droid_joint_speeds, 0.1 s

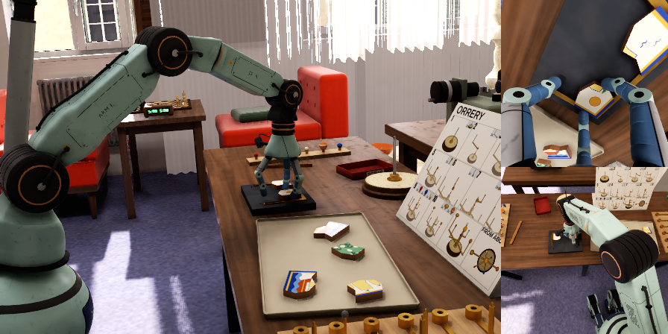R joints -17 36 71 -4 66 22, 548 169 804, -7 -2 -100, 100 -7 -7, 68, tips 0 -48 147, 34 18 148, -35 18 148. Torso joints 119. Base. Camera 81 -1173 1243, 27 93 -25, 95 -29 -6

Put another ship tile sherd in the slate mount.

[0.02, 0.02, -0.02, 0.00, 0.00, -0.03, 0.63, 0.000, 0.000, 0.000, 0.000, 0.000, 0.000, 0.000, 0.000, 0.000, 0.000, 0.000, 0.000, 0.00]
